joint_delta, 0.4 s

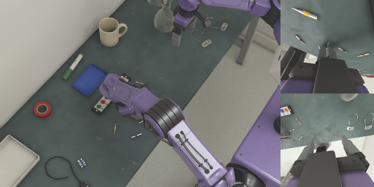R joints 87 50 110 95 38 137 172, 526 -250 195, 0 0 -100, 0 -100 0, 94. L joints 117 -10 14 69 34 -75 67, 519 42 17, -34 -25 -91, 61 -79 -1, 14. Torso joints 690. Camera 67 748 1546, 28 -44 -86, -82 -57 3

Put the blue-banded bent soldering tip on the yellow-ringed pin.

R500499499498500500500500 L397570556351590272578512
